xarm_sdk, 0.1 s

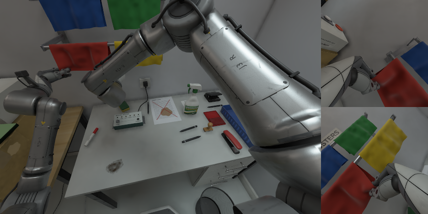R 742 140 1151, 76 65 -3, 65 -76 -2, 0, tips 17 44 135, 25 53 135, 8 52 136, -11 52 132. L 743 321 1158, 77 -63 -3, -63 -77 3, 0, tips 17 -43 135, 27 -52 135, 7 -51 135, -11 -51 132. Base. Head -11 43. Camera 139 -14 1412, 71 -15 -68, -20 -98 0
right.set_servo_cartesian([741.7, 139.5, 1150.7, -140.5, -87.8, 0.7])
right.set_gripper_position(0)
right.move_thumb(17.4, 43.8, 134.8)
right.move_index(24.9, 53.3, 135.5)
right.move_middle(7.9, 52.2, 135.8)
right.move_ring(-11.2, 51.8, 131.6)
left.set_servo_cartesian([742.5, 320.6, 1157.9, 133.3, -87.4, 7.3])
left.set_gripper_position(0)
left.move_thumb(17.2, -43.0, 134.9)
left.move_index(26.6, -52.4, 135.2)
left.move_middle(7.4, -51.2, 135.3)
left.move_ring(-11.2, -51.5, 131.6)
base.move(0.0, 0.0, 0.0)
head.move(-11.5, 42.9)

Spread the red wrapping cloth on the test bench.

right.set_servo_cartesian([723.7, 139.0, 1157.9, -140.2, -82.9, 0.4])
right.move_thumb(21.1, 75.9, 119.7)
right.move_index(20.1, 34.7, 126.5)
right.move_middle(5.8, 42.9, 130.3)
right.move_ring(-11.3, 52.7, 131.6)
left.set_servo_cartesian([724.2, 319.6, 1165.8, 140.0, -82.5, 0.4])
left.move_thumb(20.9, -74.9, 120.3)
left.move_index(19.9, -35.4, 127.5)
left.move_middle(5.7, -42.3, 130.4)
left.move_ring(-11.2, -51.8, 131.6)
base.move(0.1, 0.0, 0.0)
